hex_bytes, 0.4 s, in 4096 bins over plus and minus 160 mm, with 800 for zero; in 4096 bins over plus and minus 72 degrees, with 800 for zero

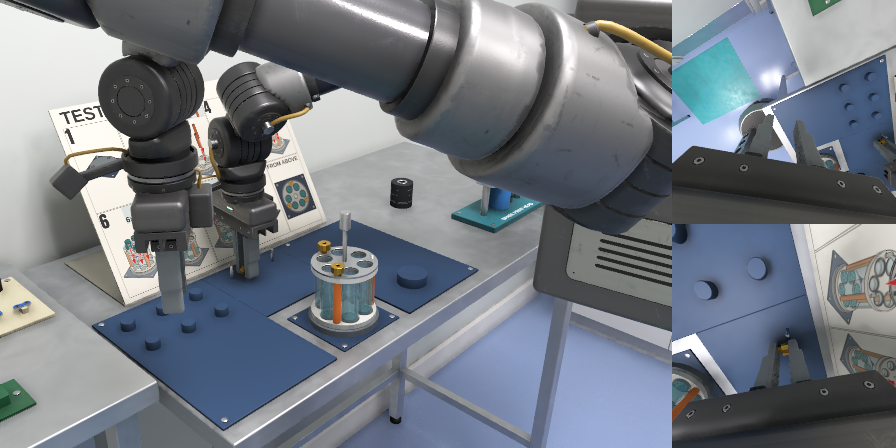R -134 491 908, 1 100 -1, -65 1 76, 14. L -163 347 588, 0 100 0, -14 0 99, 29. Base. Camera 492, 0 42 91, 100 -1 0

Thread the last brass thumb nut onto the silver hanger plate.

7837986B77FC7FD6E4EBD800800800800800800BD5800800800
